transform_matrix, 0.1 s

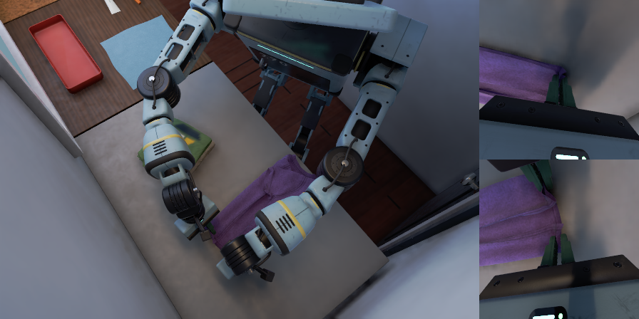R 638 14 798, 3 35 -94, 95 -29 -8, 9. L 665 116 796, -11 -9 -99, 95 -30 -8, 4. Base. Camera 833 185 1827, -39 -18 -90, -47 88 2
right matrix: 0.302 0.953 0.033 0.638 0.889 -0.295 0.351 0.014 0.344 -0.076 -0.936 0.798; gripper: 0.009
left matrix: 0.292 0.950 -0.108 0.665 0.949 -0.302 -0.088 0.116 -0.116 -0.077 -0.990 0.796; gripper: 0.004
base: 0.000 0.000 0.000

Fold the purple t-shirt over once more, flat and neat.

right matrix: 0.303 0.952 0.033 0.638 0.890 -0.295 0.348 0.014 0.342 -0.076 -0.937 0.795
left matrix: 0.291 0.950 -0.108 0.666 0.950 -0.301 -0.087 0.116 -0.116 -0.078 -0.990 0.793; gripper: 0.003
